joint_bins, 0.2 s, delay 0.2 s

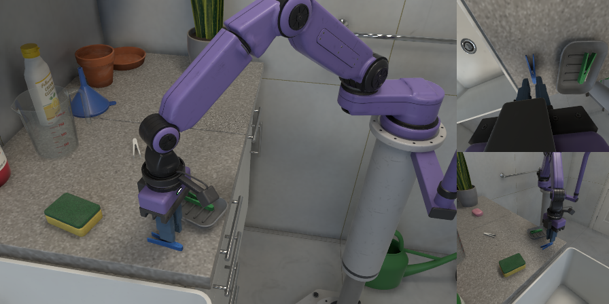R joints -12 -33 50 77 0 53 57, 463 362 50, 0 0 -100, -21 -98 0, 15. Camera 276 827 611, 13 -78 -61, -98 -18 1

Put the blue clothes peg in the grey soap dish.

128 128 129 130 128 125 131 92
